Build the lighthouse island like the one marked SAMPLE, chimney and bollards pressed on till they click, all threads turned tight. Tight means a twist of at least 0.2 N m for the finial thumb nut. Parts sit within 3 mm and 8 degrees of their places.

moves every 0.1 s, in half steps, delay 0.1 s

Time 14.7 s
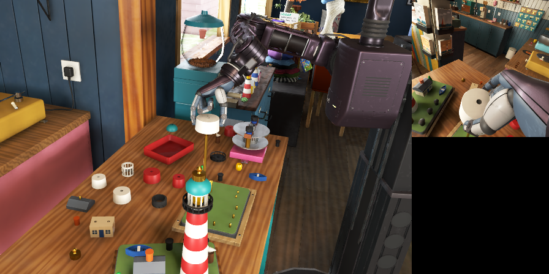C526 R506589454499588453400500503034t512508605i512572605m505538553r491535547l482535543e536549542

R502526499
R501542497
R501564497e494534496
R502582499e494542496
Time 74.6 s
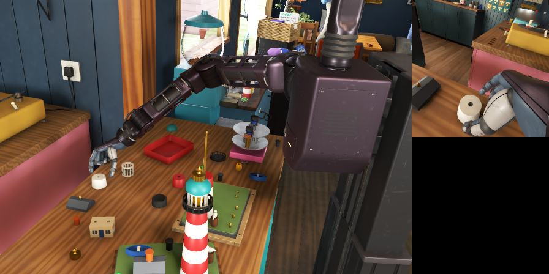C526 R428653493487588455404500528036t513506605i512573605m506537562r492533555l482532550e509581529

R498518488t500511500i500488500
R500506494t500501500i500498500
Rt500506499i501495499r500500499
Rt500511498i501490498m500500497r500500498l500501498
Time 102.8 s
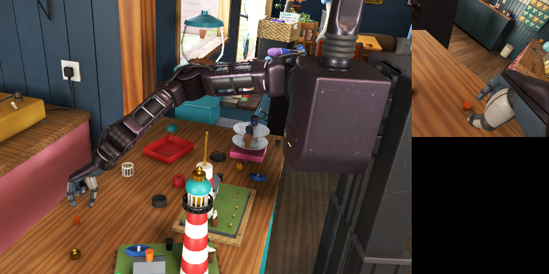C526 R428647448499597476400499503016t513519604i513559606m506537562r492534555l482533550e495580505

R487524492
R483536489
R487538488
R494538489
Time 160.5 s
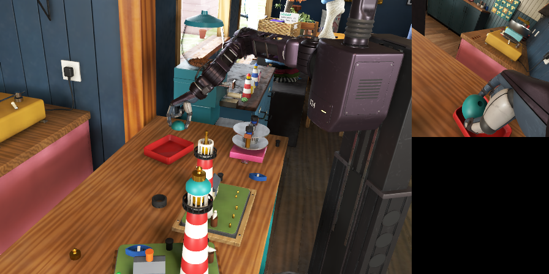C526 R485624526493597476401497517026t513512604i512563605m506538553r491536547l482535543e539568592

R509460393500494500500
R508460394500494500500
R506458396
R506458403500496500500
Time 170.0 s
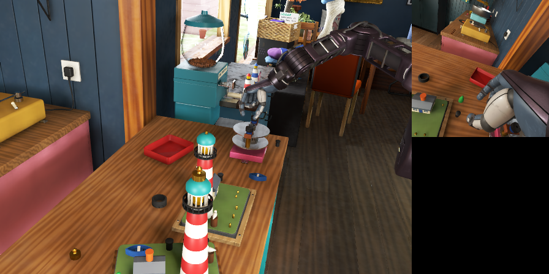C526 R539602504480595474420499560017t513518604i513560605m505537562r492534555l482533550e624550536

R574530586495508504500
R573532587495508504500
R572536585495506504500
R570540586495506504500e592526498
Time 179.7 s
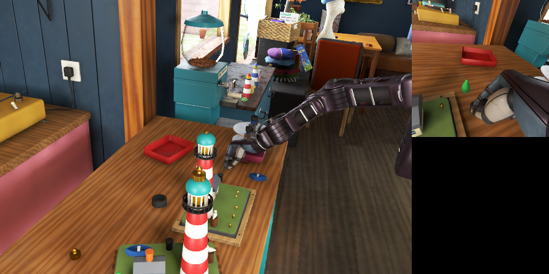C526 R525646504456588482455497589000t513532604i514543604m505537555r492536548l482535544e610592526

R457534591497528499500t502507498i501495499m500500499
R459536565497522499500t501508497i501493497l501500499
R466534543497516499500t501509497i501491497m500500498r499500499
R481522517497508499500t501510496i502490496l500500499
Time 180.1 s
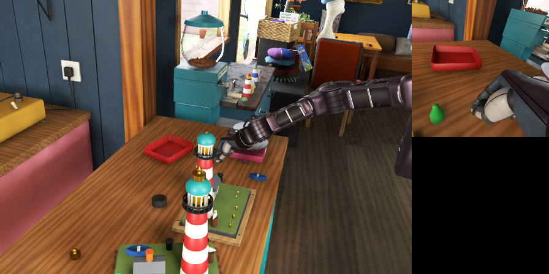C526 R517653523454588489473498596000t514533603i514543605m505537554r492536548l482535544e606594522

Rt502511496i502490496
Rt501509496i501492496
Rt501505498i500495498
Rt500503499i500497499
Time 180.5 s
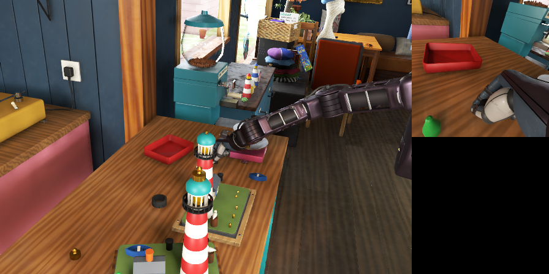C526 R514656525454588489477500597000t514534603i514542605m505537553r491536547l481535543e603595519

Rm500500501r500500501l501500501
hold
R499498496
Rm500500501
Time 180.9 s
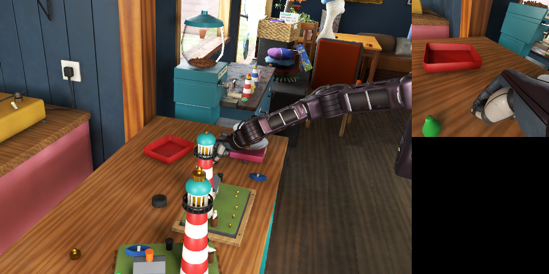C526 R514656525454588489477500597000t514533603i514543605m505537554r491536548l482535544e603595519

hold
hold
R499502498
R499506498
R501510497
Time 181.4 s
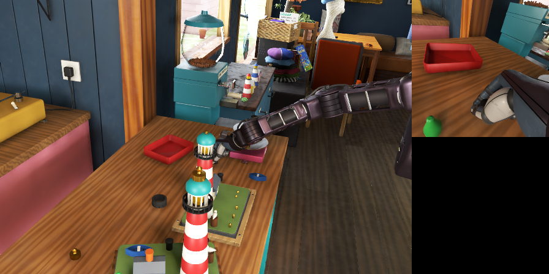C526 R514656525454588489477500597000t514533603i514543605m505537554r491536548l482535544e603596518

R501510496
R501510496
R501508497t501503499
Rt500501500i500499500
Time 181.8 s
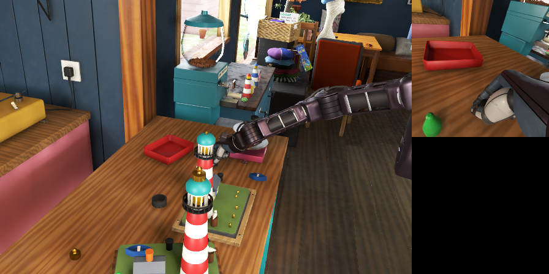C526 R514658525454588489477500597000t514533603i514543605m505537554r491536548l482535544e602597517

Rt500499500i500501500
Rt500497500i500503500
R501500497500502500500t500500499i500500499
R499500498500500500500t500495500i499507500m500500501r500500501l500500501
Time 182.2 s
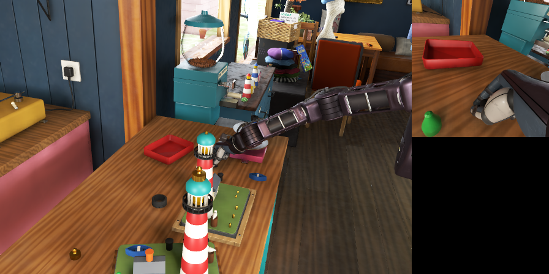C526 R514659525454588489477500597000t514532603i514544605m505537555r491536548l482535544e603597517

Rt500494501i499509500m500499504r500499504l500498502
Rt499493502i499510501m500500504r500500503l500499502
Rt499493501i499508500m500501503r500501503
Rt499494500i499506500m500501503r500500502l500500501
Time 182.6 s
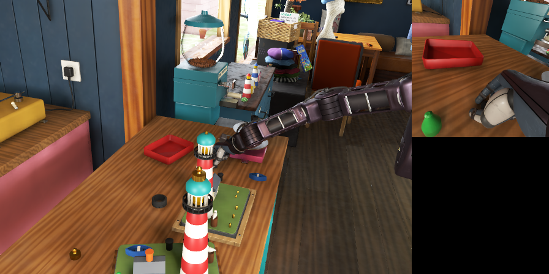C526 R514659525454588489477500597006t513526604i513552605m505537558r491535551l482533546e602597517

R501498497t500494500i500505500m500500502l500500501
Rt500495500i500504500r500500501l500500501
Rt500496500i500504500m500500502r500500501l500500501
Rm500500502l501500501
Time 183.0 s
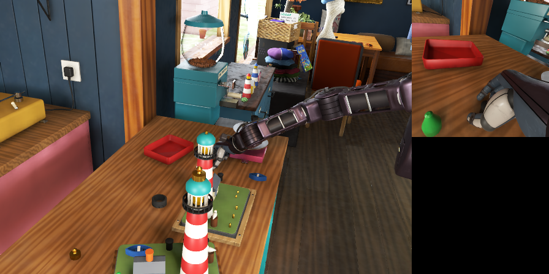C526 R514659525454588489477500597016t513519604i513559605m505537560r491535553l481534547e602597517

Rm500500503l501500501
Rm500499503r500499501l500500501
R501498497500502500500l500500501
R501490497l500500501
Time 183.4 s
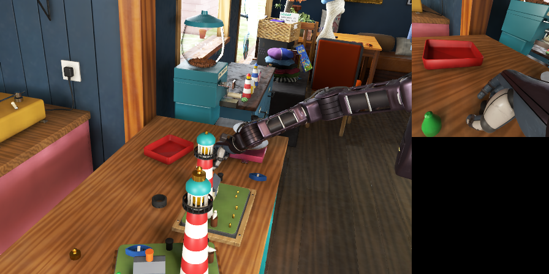C526 R514658525454588489477500597019t512517604i513562605m505536562r491535554l482533548e602597517

R501480497500500500500m500500502r500499501e501484510
R505472496m500501500
R511468494m500500499l501500501
R524468490m500500499
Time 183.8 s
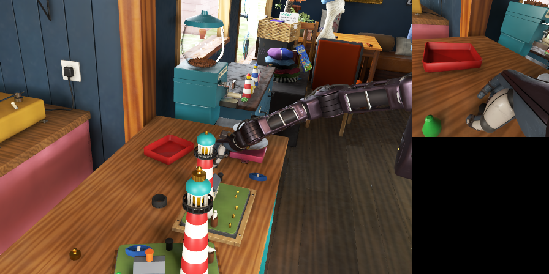C526 R515655525454588489477500597020t512517604i513562605m505537563r491534555l482533549e604594520

R534470488
R536474488
R530478490l500499500
R518486492
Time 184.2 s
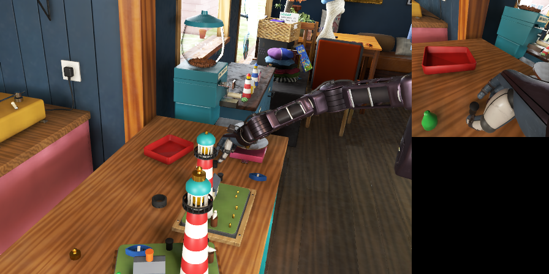C526 R520650524454588489477500597019t512517604i513562605m505536563r491534556l482533550e608592524

hold
hold
hold
R498500501501494497500t500503500i500498500m500500499
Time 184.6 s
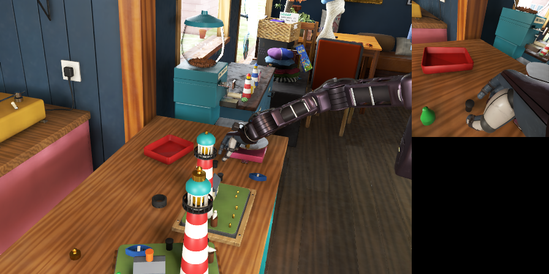C526 R522648523454588489477500597019t512517604i513562605m505536563r491534556l482532550e610592525

R495502504504490492500t501507499i501493499m500500498r500500498l500501499
R492504507504486486500t500503500i500498500m500500499r500500499l500501500
R489504506505482483500t500498501i500501501m500500501r500501500l500500501e482482496
R489506506505482483500i499503501r500500501e482482496
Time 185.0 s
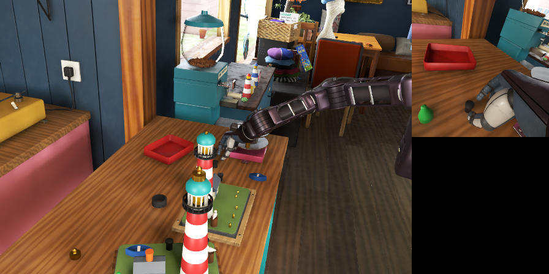C526 R521649524461591488470500595013t513521604i513558605m505536561r491534555l482533549e609591525

R489504506507482485500
R491506505507482485500t500499500
R489504506507482485500
R490514501506486487500
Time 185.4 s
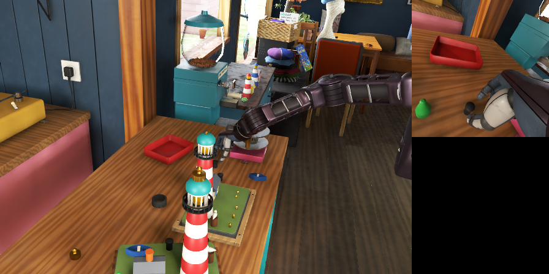C526 R519651526473595488458499591018t513518605i512561606m505536563r491534556l482533550e605588524

R491524499504490492500
R492532494
R492532496
R496522495502500499500
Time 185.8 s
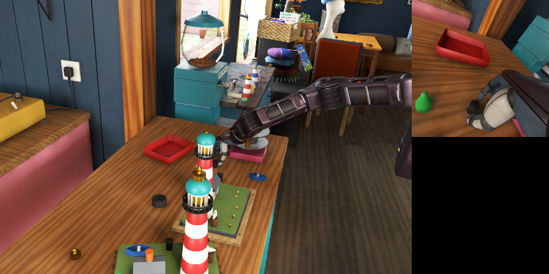C526 R518656526478597488452500588018t513518605i512561606m505536563r491534556l482533550e602589521

R499508496
hold
Rt500506500i500494500
hold
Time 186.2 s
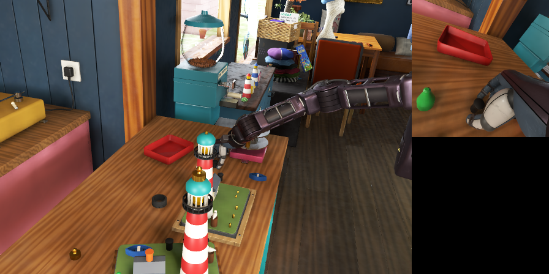C526 R517658526479597489452499588017t513519605i512560606m505536563r491534556l482533550e601591519

Rt500506500i500493500
Rt500505500i501493500
Rt500504500i501493500
Rt500505500i501493500
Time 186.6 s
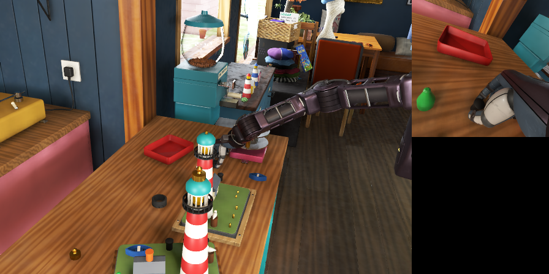C526 R517658526478597489452499588006t513525605i513552606m505536563r491534556l482533550e601591519

Rt500505500
Rt500506498i501494498m500500499l501500499
Rt501511496i502488495m500500498r500500498l501500498
Rt502516494i503484493m500500497
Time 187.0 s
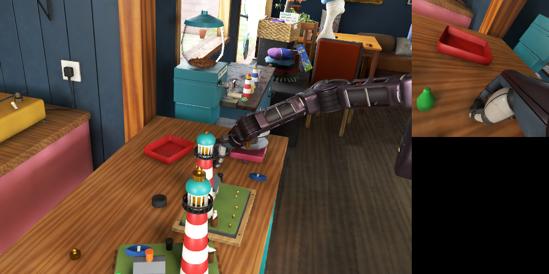C526 R517658526478597489452499588003t513527605i513549606m505536562r492533555l482533550e601591519

R501496497m500500497r500500497l501500498
R501478496i502485494m500500497l501500498
R502458489t502516495m500500497r500500498
R508444461497498499500r500500498l500500498e504466518
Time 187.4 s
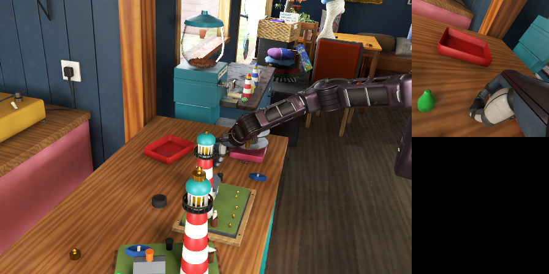C526 R517654525478597489452499588002t513527605i514548605m505536558r492533552l483533547e602589521

R512440432495496498500m500500497r500500498l500500498e503464516
R520450404495492498500e499474509
R523462390497490497500m500500497r500500498l500500498e496484501
R528474385497488497500e490488495
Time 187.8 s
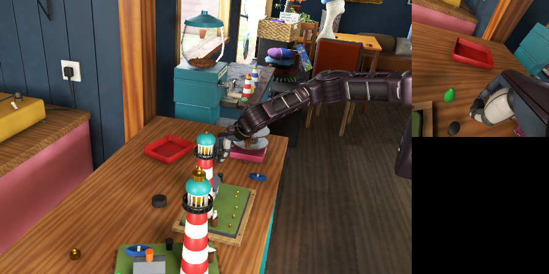C526 R521644509480597486448502586002t513527605i513548605m505537555r492533550l482533545e602584523

R529480382497488497500e476478487
R528486380497488499500m500501499r500501499l500501499e463460479
R526490381499486498500e451444468
R523496378499486498500e444446456
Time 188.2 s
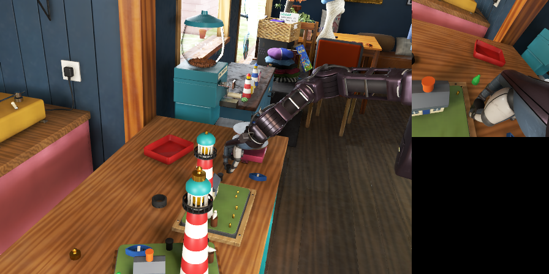C526 R526641485482597483441504581003t513527605i513548605m506537553r492534549l482534544e595577519

R519500379500486500500e442462442
R511506380503488501500m500500499r500501499l500501499e442478431
R500510379503488501500e445506422
R488516381503490503500e452532415
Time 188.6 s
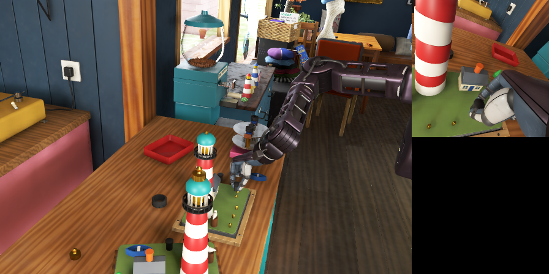C526 R529642465483597482435503576003t513527605i513548605m506538553r492535548l482534543e586572509

R478518389503492503500e462548416
R475518405r499501499
R478514429503498501500
R486508460501498502500
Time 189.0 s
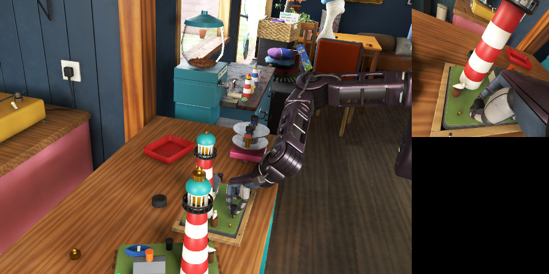C526 R525645444483597483432500573003t513527605i513548605m506538552r491535547l482535543e578579493

hold
hold
hold
hold
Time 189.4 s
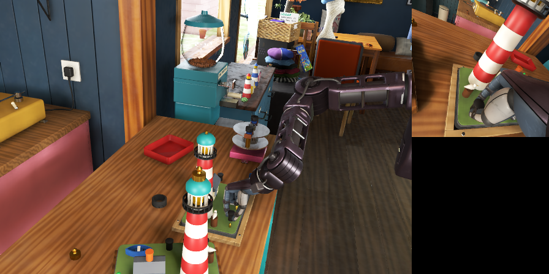C526 R524646441482597483431500572003t513527605i513548605m506538552r491536547l482535543e577581488

hold
R503500501
hold
R503500501
hold
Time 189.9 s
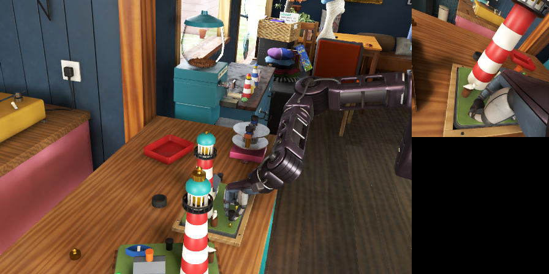C526 R524646441482597483431500573003t513527605i513548605m506538552r491536547l482535543e577581488

hold
R499504498502500499500
R499506498
R499510498
R499512498
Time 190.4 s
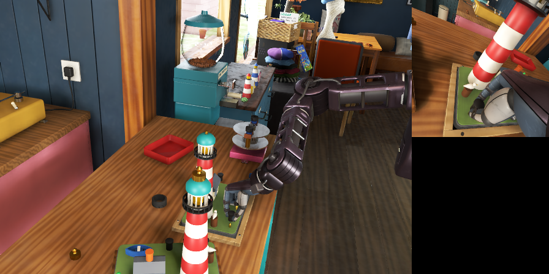C526 R524647441483597484431500573003t513527605i513548605m506538552r491536547l482535543e577582488

R501514497e503518497
R502514499e507524502
R500516500e506524500
R500516500e506520498
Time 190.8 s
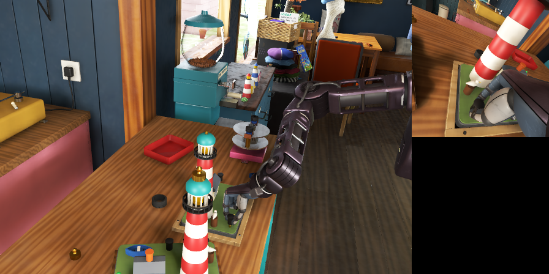C526 R524650441483597484431500573003t513527605i513548605m506538552r491536547l482535543e578584488

R501510497
hold
hold
hold
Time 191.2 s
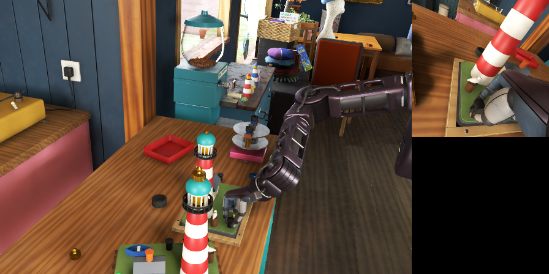C526 R524652441483597484431500573003t513527605i513548605m506538552r491536547l482535543e578587487

Rt501508498i501492498
Rt500499500i500499500
R502500499500502500500t500498500i500502500
Rt500496500i500504500
